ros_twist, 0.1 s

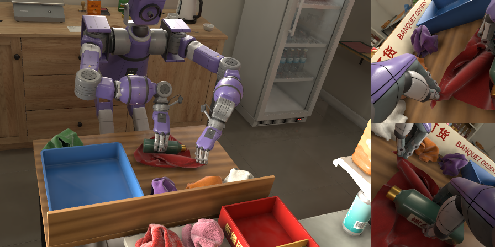R 525 -1 33, 0 0 -100, 97 -25 0, 43, tips 16 18 124, 21 76 125, 4 76 125, -13 76 122. L 660 107 48, 0 0 -100, -64 77 0, 0, tips 13 -41 125, 21 -51 126, 3 -48 126, -12 -47 121. Base. Camera 1686 -533 927, -75 40 -52, 38 91 16

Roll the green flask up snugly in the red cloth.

right_twist: {linear: {x: 0.000, y: 0.000, z: 0.000}, angular: {x: 0.00, y: 0.00, z: 0.00}}
right_gripper: {position: 0.027}
right_thumb: {thumb_x: 0.008, thumb_y: 0.033, thumb_z: -0.016}
right_index: {index_x: 0.002, index_y: -0.035, index_z: -0.010}
right_middle: {middle_x: -0.004, middle_y: -0.025, middle_z: -0.005}
right_ring: {ring_x: 0.005, ring_y: -0.009, ring_z: -0.004}
left_twist: {linear: {x: 0.000, y: 0.000, z: 0.000}, angular: {x: 0.00, y: 0.00, z: 0.00}}
left_gripper: {position: 0.000}
left_thumb: {thumb_x: 0.000, thumb_y: 0.000, thumb_z: 0.000}
left_index: {index_x: 0.000, index_y: 0.000, index_z: 0.000}
left_middle: {middle_x: 0.000, middle_y: 0.000, middle_z: 0.000}
left_ring: {ring_x: 0.000, ring_y: 0.000, ring_z: 0.000}
cmd_vel: {linear: {x: 0.000, y: 0.000}, angular: {z: 0.00}}
